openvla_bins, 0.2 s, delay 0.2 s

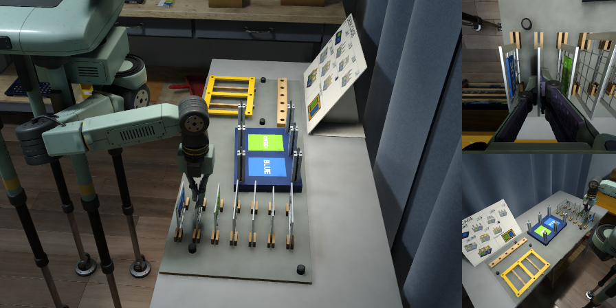R -83 105 1210, 0 78 62, 100 5 -6, 2. Base. Camera 1767, 0 -78 -62

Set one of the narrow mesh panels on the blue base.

128 125 125 128 128 128 0 128 128 128
